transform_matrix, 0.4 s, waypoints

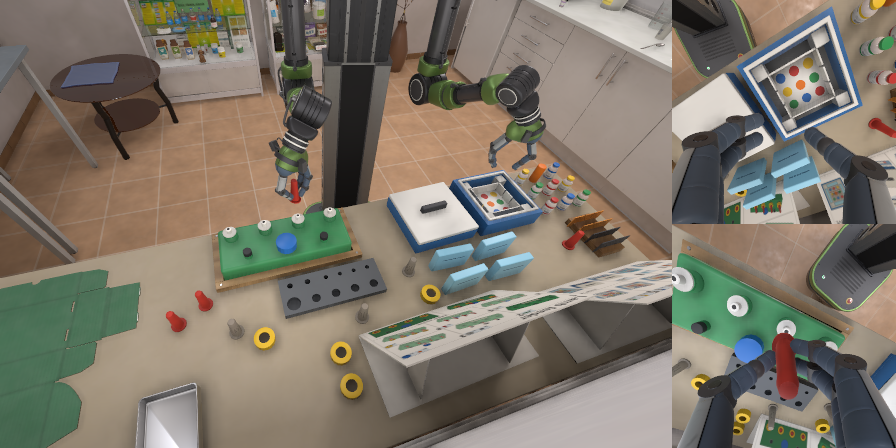R 467 -240 199, 0 -1 -100, -68 73 -1, 12, tips 0 -15 144, 12 15 146, -12 13 146. L 397 390 217, 0 0 -100, 37 93 0, 44, tips 0 31 145, 12 -30 147, -12 -30 147. Base. Camera 1077 -208 814, -62 9 -78, 9 99 4
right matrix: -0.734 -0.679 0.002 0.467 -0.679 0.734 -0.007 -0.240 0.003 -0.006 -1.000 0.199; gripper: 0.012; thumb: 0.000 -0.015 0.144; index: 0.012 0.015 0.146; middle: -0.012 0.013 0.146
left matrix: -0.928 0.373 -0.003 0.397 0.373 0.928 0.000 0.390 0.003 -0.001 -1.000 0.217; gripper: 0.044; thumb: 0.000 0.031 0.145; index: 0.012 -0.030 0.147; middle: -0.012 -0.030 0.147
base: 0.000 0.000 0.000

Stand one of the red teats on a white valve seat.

right matrix: -0.734 -0.679 0.000 0.467 -0.679 0.734 -0.002 -0.238 0.001 -0.001 -1.000 0.187; gripper: 0.000; thumb: 0.000 -0.007 0.142; index: 0.012 0.006 0.143; middle: -0.012 0.008 0.144
left matrix: -0.928 0.373 -0.003 0.397 0.373 0.928 0.001 0.390 0.003 -0.001 -1.000 0.217; index: 0.012 -0.031 0.147; middle: -0.012 -0.031 0.147
